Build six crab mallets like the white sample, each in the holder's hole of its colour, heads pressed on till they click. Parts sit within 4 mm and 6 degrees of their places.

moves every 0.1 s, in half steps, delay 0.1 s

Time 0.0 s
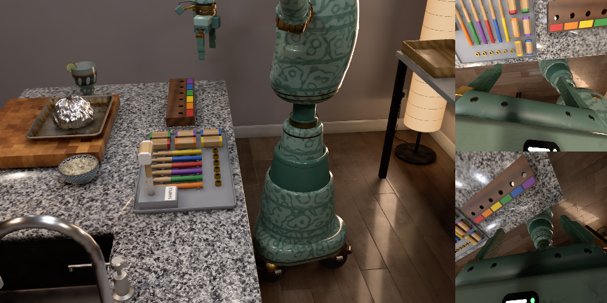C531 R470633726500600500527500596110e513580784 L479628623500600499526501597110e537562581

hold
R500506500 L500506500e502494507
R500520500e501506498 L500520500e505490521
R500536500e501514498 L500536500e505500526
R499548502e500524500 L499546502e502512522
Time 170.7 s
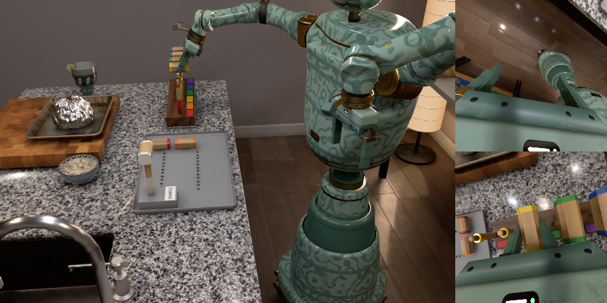C531 R447664683448585497494500600034e534622726 L567644484500600500467500594110e635568491

R497494503
R499488502
R503486499
R503492499
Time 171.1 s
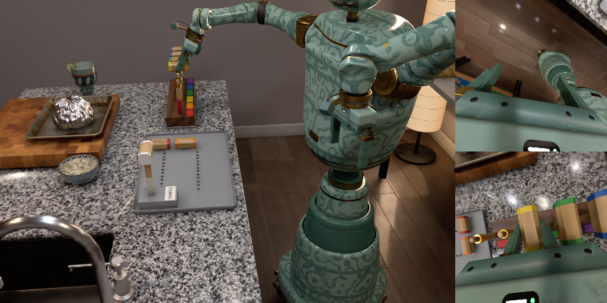C531 R446663683450586497494500600034e533622725 L566643484500600499467501594110e635568492

hold
hold
hold
hold
R500504500
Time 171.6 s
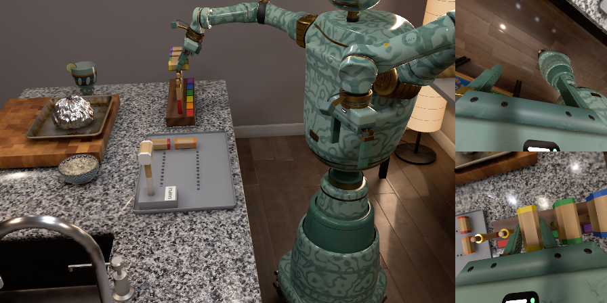C531 R446663683450586497494500600034e533622725 L566643484500600499467501594110e635568492

R500510500500500500510
R502508501500500500508
hold
R500500500
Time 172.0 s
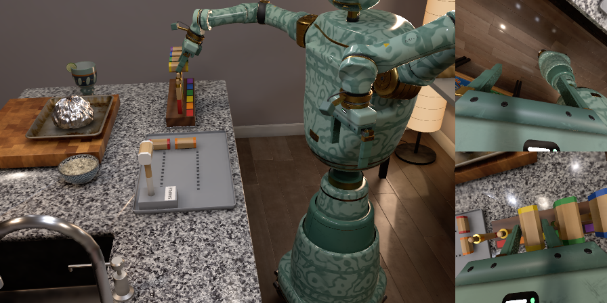C531 R446664683450586497494500600042e533622725 L566643484500600499467501594110e635568492

R502496501
R513472501
R524446499
R533444481
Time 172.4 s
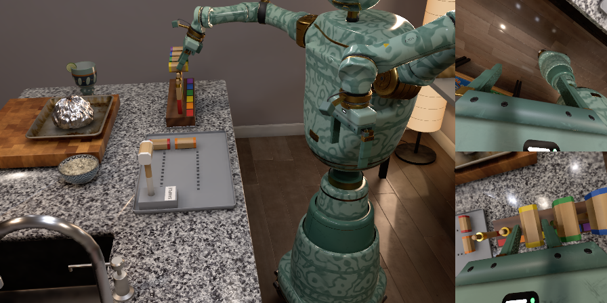C531 R448660683449586497494500600042e534622726 L566644484500600499467501594110e635568492

R537456459
R538480429
R535500409e463492479
R532516401e451492472
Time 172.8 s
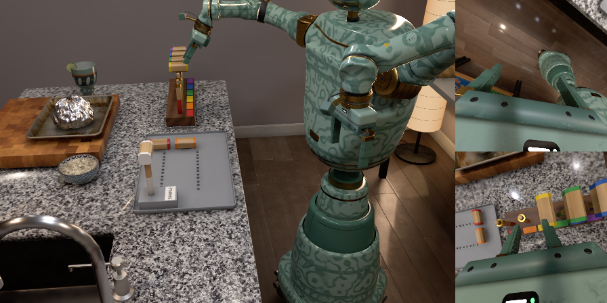C531 R456653672449586497494500600042e533620725 L566643484500600499467501594110e635568492

R526526401e445494464
R519536402
R513542404
R510550407
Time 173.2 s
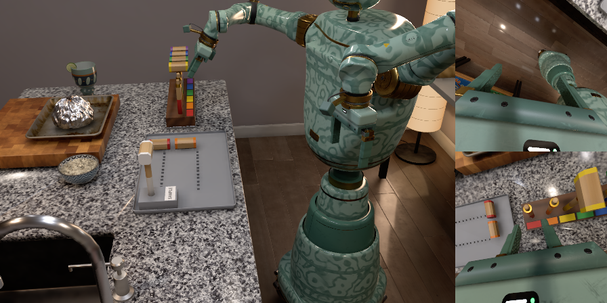C531 R460659651450586497494500600042e522619718 L566643484500600499467501594110e635567491

R506552408
R501556410
R497562413
R493564418
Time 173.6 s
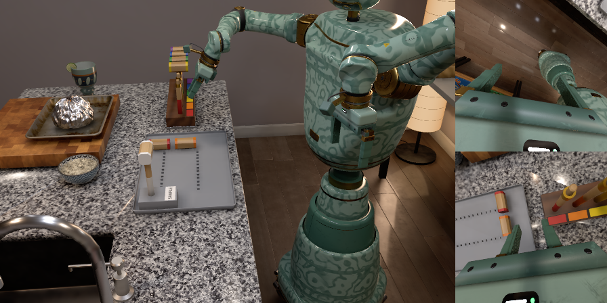C531 R461671631450586497494500600042e508622704 L566644484500600499467501594110e635567491

R488566420500500500500e458524426
R485568423
R483570427
R484562440498500499500
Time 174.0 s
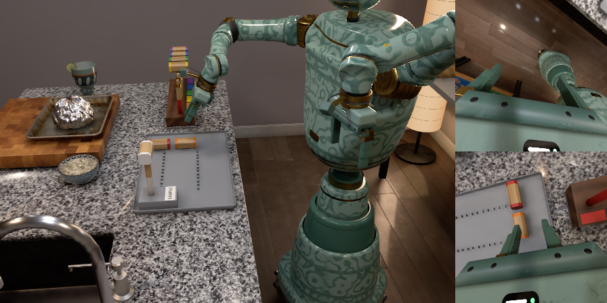C531 R458686614450587498494499600042e499628687 L566644484500600499467501594110e635568492

R485550456
R492528476
hold
R499498502
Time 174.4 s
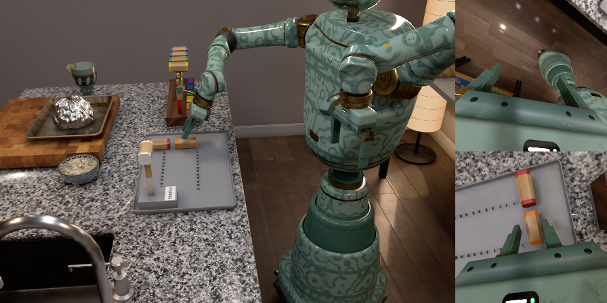C531 R456695605451587497494500600042e496635676 L566644484500600499467501594110e635568492

hold
hold
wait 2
R497498501
hold
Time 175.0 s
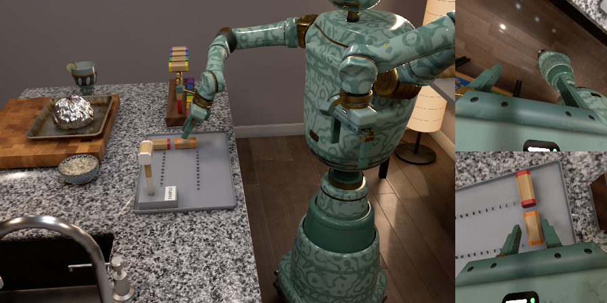C531 R455695605450587497494500600042e496635677 L566644484500600499467501594110e635568492

hold
hold
R502526501
R503550503
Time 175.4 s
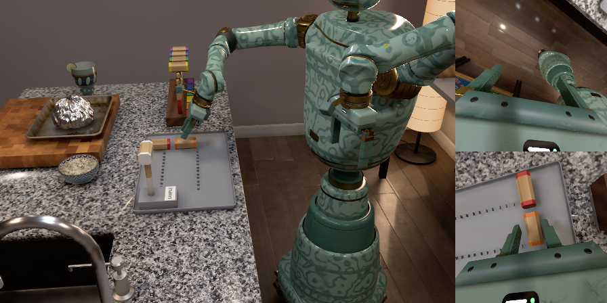C531 R455695605450587497494500600042e496635677 L566644484500600499467501594110e635568492

R503554503
R502542501
R502524501
R502508501
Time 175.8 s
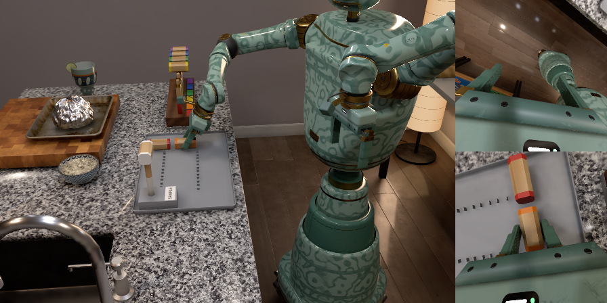C531 R455706606450587497494500600042e497640676 L566644484500600499467501594110e635568492

hold
R500498500500500500460
R500498500500500500460
R500498500500500500460
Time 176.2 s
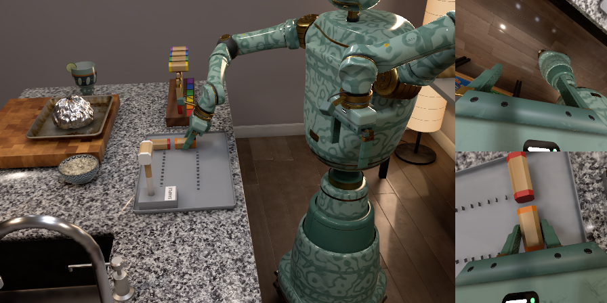C531 R455706606450587497494500600040e497641676 L566644484500600499467501594110e635568492

hold
R502494501
R502470501
R501440503
R499418513
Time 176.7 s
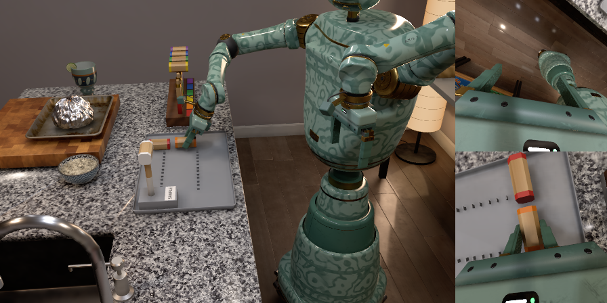C531 R455704606450587497494500600034e497640676 L566644484500600499467501594110e635568492

R498406523e499444525
R496404537
R496408548
R497416559
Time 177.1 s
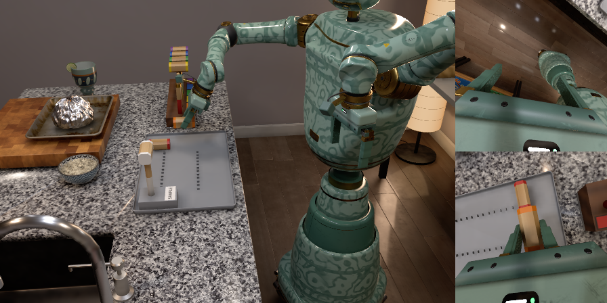C531 R455687609450587497494500600034e497629682 L566643484500600499467501594110e635567491

R496420565
R493424572
R494428577
R493436583
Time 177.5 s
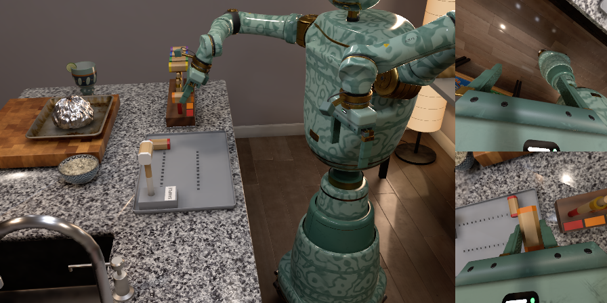C531 R454667624450587497494500600034e502621695 L566644484500600500467501594110e635568491

R494444588
R494452592
R493460596
R491472600
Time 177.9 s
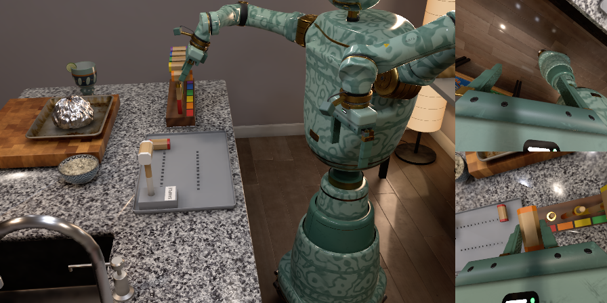C531 R453655642450587497494500600034e512618708 L566644484500600500467501594110e635568491

R494484598
R495496584
R496504565
R496504537
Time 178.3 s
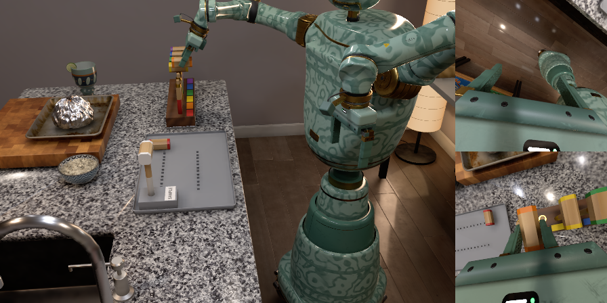C531 R452651663450587497494500600034e524619719 L566643484500600499467501594110e635568491

hold
hold
hold
hold
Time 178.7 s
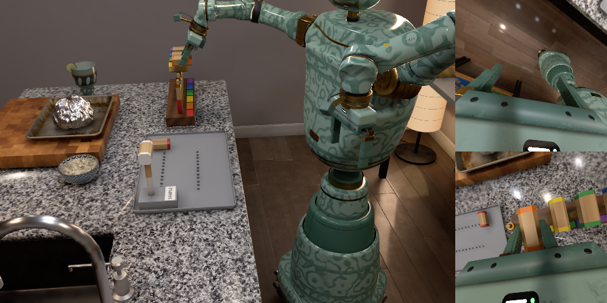C531 R452652668450587497494500600034e526619721 L566644484500600499467501594110e635568491

R502500501
R503500499
hold
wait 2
R487514501
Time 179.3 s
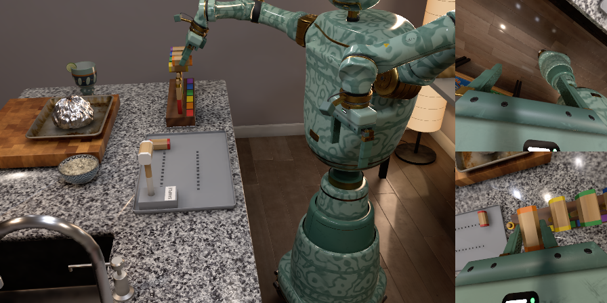C531 R452652667450587497494500600034e526619721 L566644484500600499467501594110e635568491

R474530501
R477532500
R487526499
R496526500
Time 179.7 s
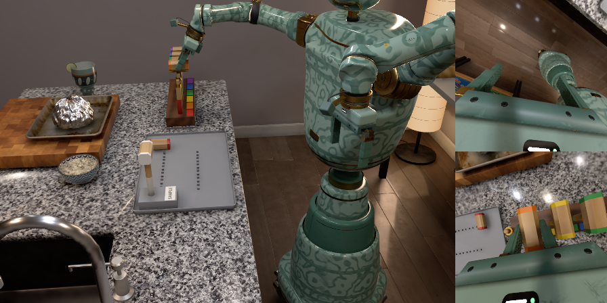C531 R448656667451587497494500600034e525620720 L566644484500600499467501594110e635568491

R500526500
hold
R500504500
hold
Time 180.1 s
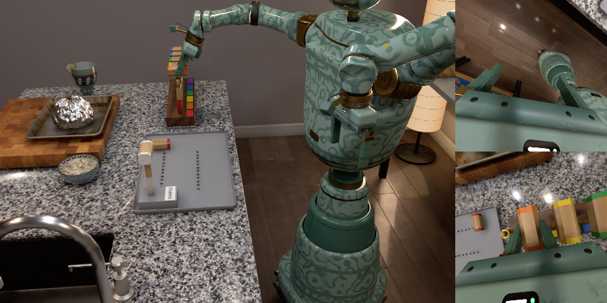C531 R447662667450587497494500600034e525621720 L566643484500600499467501594110e635567491

hold
R502516501
R502530501
R500532500
R500532500
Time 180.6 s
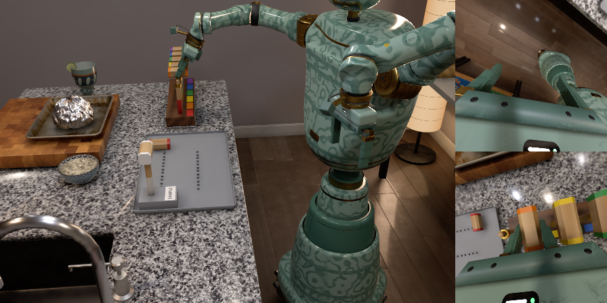C531 R447664667449586497494500600034e525622720 L566644484500600499467501594110e635567491

R500528500
R499526502
R497516503
R497504503
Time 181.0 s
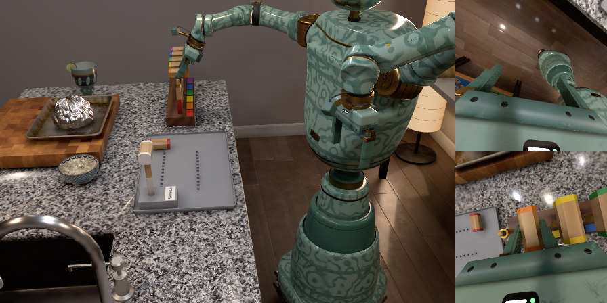C531 R447664667448586497494500600034e525622720 L567644484500600500467500594110e635568491

R499494502
R500488500
R500486500
hold
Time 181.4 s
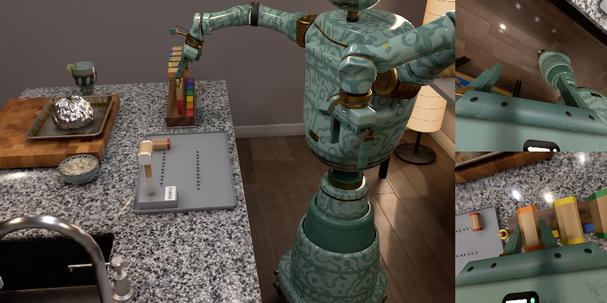C531 R447664667450587497494500600034e525622720 L566644484500600499467501594110e635568491

hold
hold
R502506501
R502510501500500500510
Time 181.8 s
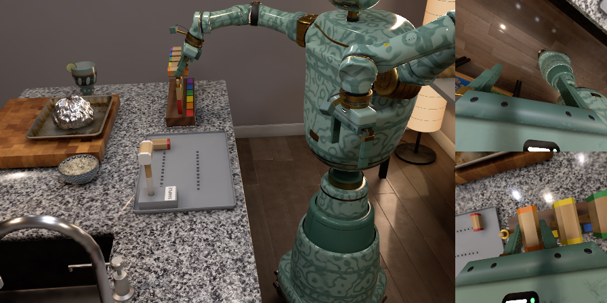C531 R447663667450587497494500600034e525622720 L566643484500600499467501594110e635568491

R502508501500500500508
R503498499
R513472501
R520446499
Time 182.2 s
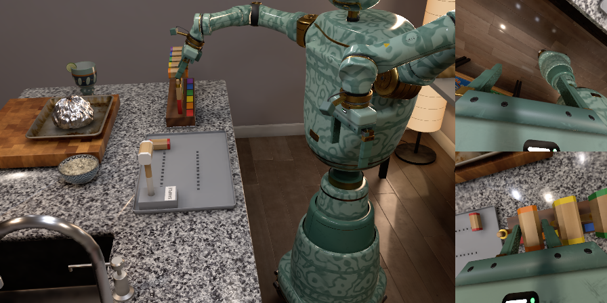C531 R447664667450587497494500600042e525622720 L566643484500600499467501594110e635568491

R509444482
R487460461e466482476
R465484435
R453504415
